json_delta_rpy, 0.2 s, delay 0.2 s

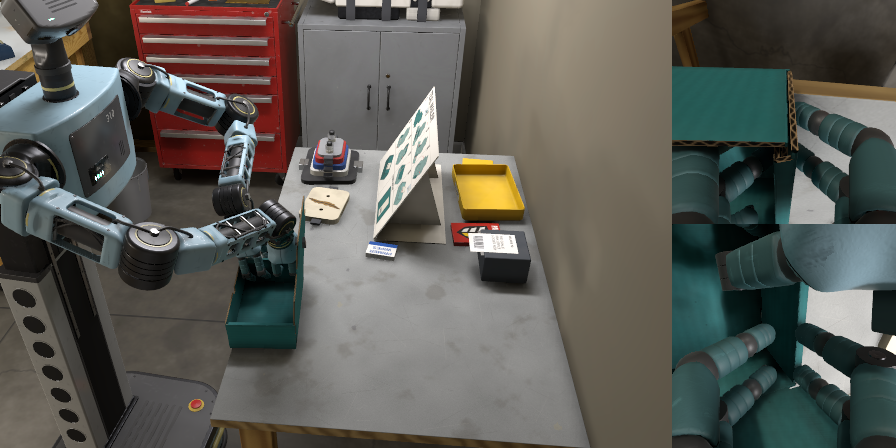R 466 96 875, -5 47 -88, -18 86 47, 14, tips 18 -14 131, 19 16 131, -19 15 131, -19 -14 131. L 394 100 825, 23 4 -97, -19 98 0, 4, tips 18 10 128, 19 -10 128, -19 -11 128, -19 10 128. Base. Camera 824 -1050 1826, -17 80 -58, 98 20 -1

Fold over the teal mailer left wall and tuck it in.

{"right": {"position": {"x": 0.8, "y": 0.1, "z": 0.0}, "grip": 0.00, "index": {"index_x": 0.0, "index_y": -1.6, "index_z": 0.9}}, "left": {"grip": 0.11}}
